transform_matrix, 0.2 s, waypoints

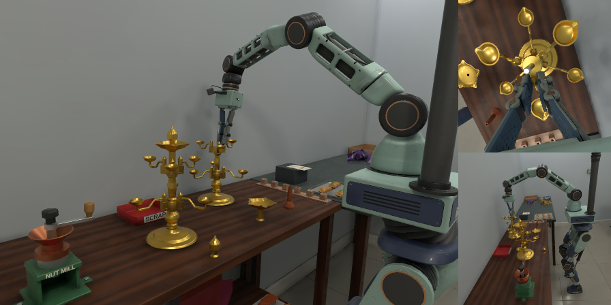R 642 25 241, -2 18 -98, 100 -9 -3, 11. Base. Camera -218 913 413, 67 -72 -18, -73 -69 3
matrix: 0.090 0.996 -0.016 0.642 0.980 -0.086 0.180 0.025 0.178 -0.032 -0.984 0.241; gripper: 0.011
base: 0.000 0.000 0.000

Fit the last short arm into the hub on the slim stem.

matrix: 0.115 0.993 -0.008 0.641 0.979 -0.112 0.172 0.025 0.170 -0.028 -0.985 0.236; gripper: 0.000
